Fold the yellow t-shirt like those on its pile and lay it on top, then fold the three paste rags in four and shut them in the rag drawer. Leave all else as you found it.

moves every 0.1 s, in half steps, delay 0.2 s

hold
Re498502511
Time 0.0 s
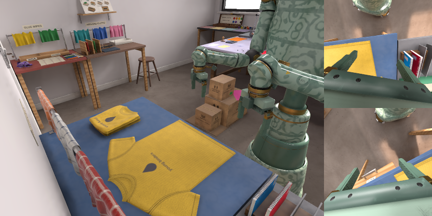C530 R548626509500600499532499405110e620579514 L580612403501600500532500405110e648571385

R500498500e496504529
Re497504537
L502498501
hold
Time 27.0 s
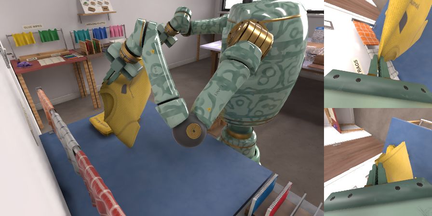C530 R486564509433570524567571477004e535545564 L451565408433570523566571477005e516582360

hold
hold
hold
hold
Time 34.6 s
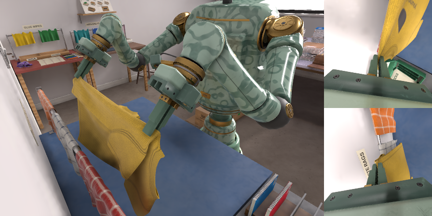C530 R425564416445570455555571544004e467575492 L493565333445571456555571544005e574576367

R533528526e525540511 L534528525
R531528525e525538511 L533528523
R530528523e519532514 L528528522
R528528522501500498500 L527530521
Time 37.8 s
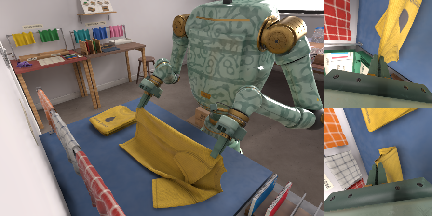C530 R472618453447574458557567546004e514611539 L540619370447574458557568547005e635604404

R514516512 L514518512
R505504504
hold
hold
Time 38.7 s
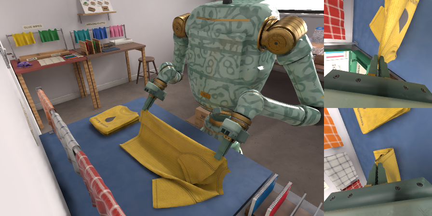C530 R476622456447574458558567547004e518611544 L543623373448574458557567547005e640602406

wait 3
R511512509 L512512508
R520524517501498498500 L521522516501500498500
R525526519 L525524519
R523526520 L523526520
R521526518501500498500 L523526520500500497500
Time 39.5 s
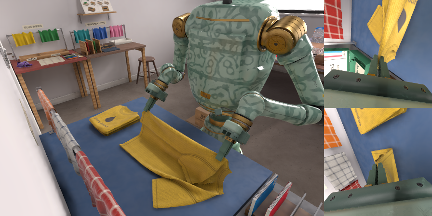C530 R478626458448575458558567547003e522610548 L546626375448575458558567547005e645600409

R521526518 L524526518e525486514
R523526520 L522526517e526484510
R524528518 L522526517501500498500e525484514
R524528518501500498500 L523526520e522486517
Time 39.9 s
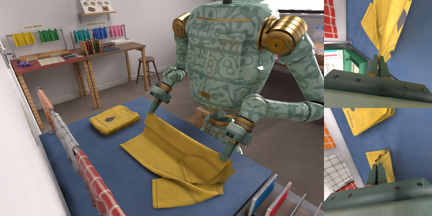C530 R483632463449575459558566547003e528607554 L551632379449575458559566547005e651597412

R523526520 L523528520
R521526518 L522528517501500498500
R522528517501498498500 L522528517
R522528517 L521528518
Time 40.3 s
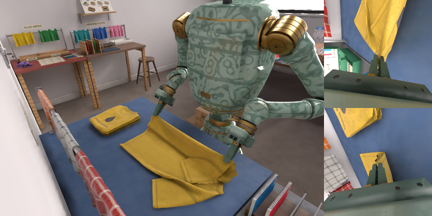C530 R489638467449576459559565548003e532605560 L556639384450576459560565547005e655594416

R523528520 L521526518
R523526520 L524526518501500498500
R524526518501500498500 L524526518e515486510
R524526518 L524526518
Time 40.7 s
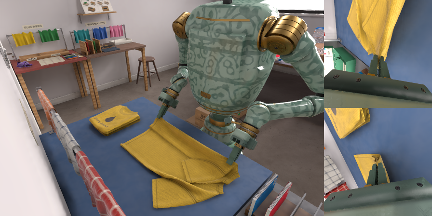C530 R493644471450576459559565548003e536601564 L561645387450576459560565548005e659591420

R524524521 L523524520e511490530
R524522521 L524522521e510490546
R524520518 L525520519
R516512512 L516512512
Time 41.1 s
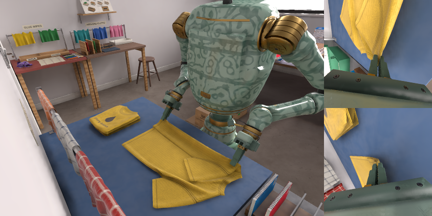C530 R499650475451577459560564548003e540598568 L566650392450577460560564548005e662589427

hold
hold
hold
hold
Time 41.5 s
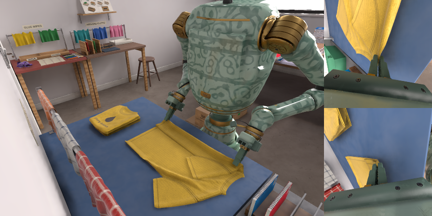C530 R501652477451577460560564548003e542597569 L568652394450577460560564548005e663587429

R500500500500500500521 L500500500500500500519
hold
hold
hold
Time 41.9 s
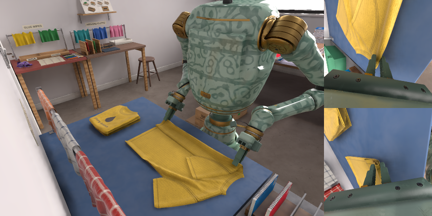C530 R501652477451577459560564548024e542597569 L569652394450577460560564548024e663588429

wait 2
R517478514508500491503 L516478512508498491503
R529458525516502482505e492494512 L530458523517498480506
R520466520517502478500e484508494 L523466520520500477500
R506480505518500476503e478524473 L508482507520500477503
